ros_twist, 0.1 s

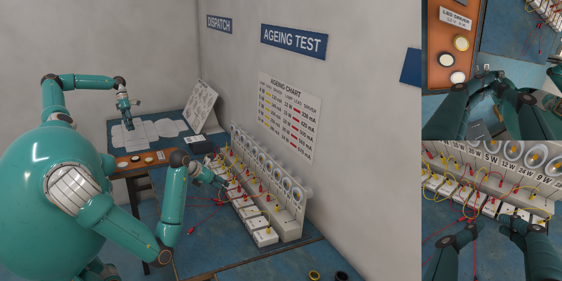R 517 -200 165, 68 4 -73, 22 -96 16, 24, tips 0 -21 146, 12 20 147, -12 20 147. L 360 395 230, -2 -51 -86, -3 -86 51, 0, tips 0 5 144, 12 -3 146, -12 -3 146. Base. Camera 36 -984 824, 44 78 -45, 86 -51 -3

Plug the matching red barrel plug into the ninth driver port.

right_twist: {linear: {x: -0.079, y: 0.007, z: -0.012}, angular: {x: -0.06, y: 0.41, z: 0.03}}
right_gripper: {position: 0.024}
right_thumb: {thumb_x: 0.000, thumb_y: 0.000, thumb_z: 0.000}
right_index: {index_x: 0.000, index_y: 0.000, index_z: 0.000}
right_middle: {middle_x: 0.000, middle_y: 0.000, middle_z: 0.000}
left_twist: {linear: {x: 0.000, y: 0.000, z: 0.000}, angular: {x: 0.00, y: 0.00, z: 0.00}}
left_gripper: {position: 0.000}
left_thumb: {thumb_x: 0.000, thumb_y: 0.000, thumb_z: 0.000}
left_index: {index_x: 0.000, index_y: 0.000, index_z: 0.000}
left_middle: {middle_x: 0.000, middle_y: 0.000, middle_z: 0.000}
cmd_vel: {linear: {x: 0.000, y: 0.000}, angular: {z: 0.00}}
